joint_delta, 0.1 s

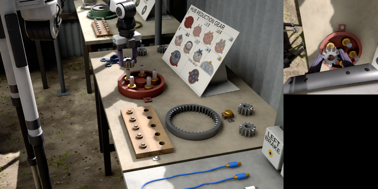R joints -58 106 92 138 80 77 12, 560 -63 113, 0 0 -100, 100 -1 0, 53. Torso joints 681. Base. Camera -37 -1267 726, 42 76 -50, 87 -49 -1

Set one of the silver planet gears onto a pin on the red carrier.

R501499503500503498497488 B500500500
